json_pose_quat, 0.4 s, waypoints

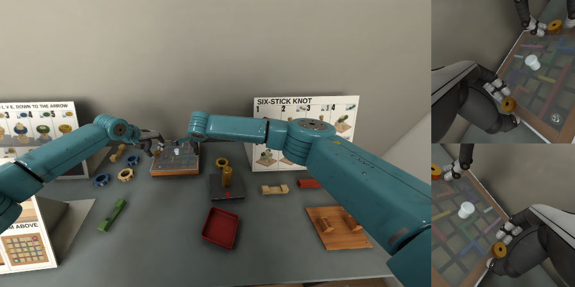R 647 -49 58, 0 0 -100, 100 1 0, 36, tips 15 21 124, 23 73 125, 6 72 125. L 680 118 58, 0 0 -100, -82 57 0, 36, tips 15 -21 124, 24 -72 126, 7 -72 125. Base. Head -14 41. Camera 179 -20 500, 73 -18 -66, -24 -97 0
{"right": {"position": [0.647, -0.049, 0.058], "rotation": [0.000, -0.704, -0.710, 0.002], "gripper": 0.036, "thumb": [0.015, 0.021, 0.124], "index": [0.023, 0.073, 0.125], "middle": [0.006, 0.072, 0.125]}, "left": {"position": [0.680, 0.118, 0.058], "rotation": [0.000, 0.464, -0.886, 0.003], "gripper": 0.036, "thumb": [0.015, -0.021, 0.124], "index": [0.024, -0.072, 0.126], "middle": [0.007, -0.072, 0.125]}, "base": [0.000, 0.000, 0.000], "head": [-0.246, 0.717]}

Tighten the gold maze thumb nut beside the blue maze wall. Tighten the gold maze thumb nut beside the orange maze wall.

{"right": {"position": [0.628, -0.065, 0.139], "rotation": [0.000, -0.666, -0.746, 0.001], "middle": [0.006, 0.073, 0.125]}, "left": {"position": [0.649, 0.105, 0.143], "rotation": [0.000, 0.499, -0.867, 0.003], "thumb": [0.015, -0.020, 0.124]}}
